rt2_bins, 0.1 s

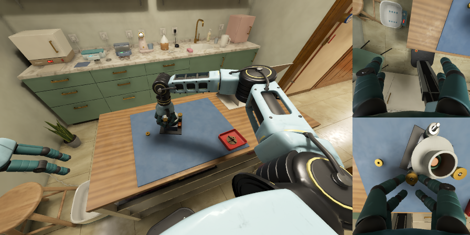R 506 -184 115, 1 0 -100, -13 -99 0, 23, tips 19 -18 132, 19 21 131, -19 17 131, -19 -16 131. L 352 213 296, 0 0 -100, 0 -100 0, 112, tips 19 66 131, 19 -66 131, -19 -66 131, -19 66 131. Base. Head -28 47. Camera 124 -38 578, 60 -33 -73, -47 -88 0

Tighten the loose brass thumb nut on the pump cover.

0 129 129 128 128 128 108 243 128 132 126 128 122 125 128 122 126 128 134 126 128 128 128 128 128 128 0 128 128 128 128 128 128 128 128 128 128 128 128 128 128 128 128 128
